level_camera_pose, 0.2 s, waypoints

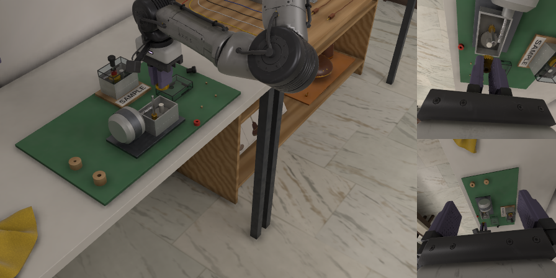R -407 463 750, 0 100 0, -79 0 62, 94. L -116 689 985, 0 100 0, -79 0 62, 13. Camera 833, -1 67 75, 100 1 0
R398616438500600500421500562094 L471672496500600500421500562013

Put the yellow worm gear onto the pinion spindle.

L465672491499600500421499561000
